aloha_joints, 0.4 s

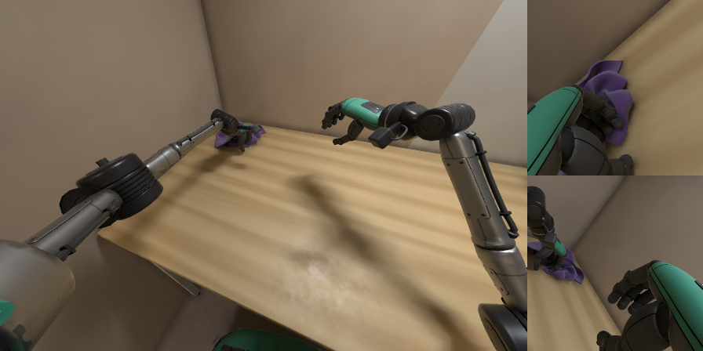R joints 46 25 -20 108 50 -62 -6, 608 -73 203, 41 34 -85, 65 55 53, 35, tips 15 22 124, 21 72 125, 4 72 125, -12 73 122, -27 75 109. L joints 78 24 -64 44 50 -44 15, 772 237 18, 13 6 -99, -99 10 -13, 33, tips 15 -23 124, 21 -71 126, 4 -71 125, -12 -71 122, -28 -74 109. Torso joints 204. Base. Head 11 34. Camera 161 17 456, 70 16 -70, 20 -98 -3
[1.370, 0.416, -1.118, 0.761, 0.867, -0.775, 0.270, 0.34, 0.015, -0.023, 0.124, 0.021, -0.071, 0.126, 0.004, -0.071, 0.125, -0.012, -0.071, 0.122, -0.028, -0.074, 0.109, 0.801, 0.441, -0.343, 1.892, 0.869, -1.075, -0.096, 0.37, 0.015, 0.022, 0.124, 0.021, 0.072, 0.125, 0.004, 0.072, 0.125, -0.012, 0.073, 0.122, -0.027, 0.075, 0.109, 0.204, 0.000, 0.000, 0.000, 0.200, 0.600]

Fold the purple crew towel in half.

[1.393, 0.447, -1.164, 0.806, 0.877, -0.762, 0.314, 0.35, 0.015, -0.023, 0.124, 0.021, -0.071, 0.126, 0.004, -0.071, 0.125, -0.012, -0.072, 0.122, -0.028, -0.074, 0.109, 0.804, 0.441, -0.343, 1.891, 0.870, -1.076, -0.096, 0.37, 0.015, 0.021, 0.124, 0.021, 0.072, 0.125, 0.004, 0.072, 0.125, -0.012, 0.073, 0.122, -0.027, 0.074, 0.109, 0.204, 0.000, 0.000, 0.000, 0.200, 0.600]
